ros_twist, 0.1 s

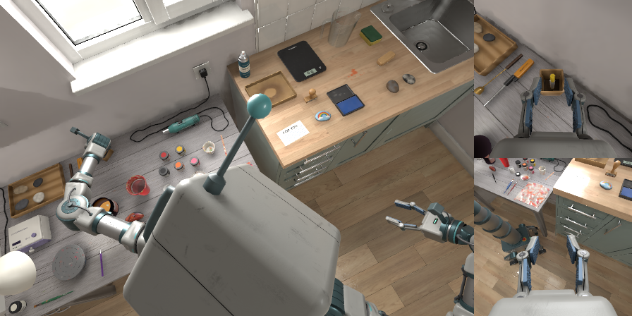R 338 -399 1118, 26 72 -65, 94 -33 1, 51. L 341 868 925, 13 73 -67, 98 -19 -1, 42. Base. Camera 75 -39 1973, 33 19 -92, 30 -95 -9

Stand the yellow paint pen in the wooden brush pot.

right_twist: {linear: {x: 0.000, y: 0.000, z: 0.000}, angular: {x: 0.00, y: 0.00, z: 0.00}}
right_gripper: {position: 0.051}
left_twist: {linear: {x: -0.017, y: -0.088, z: 0.120}, angular: {x: 0.02, y: 0.00, z: -0.02}}
left_gripper: {position: 0.042}
cmd_vel: {linear: {x: 0.000, y: 0.000}, angular: {z: 0.00}}
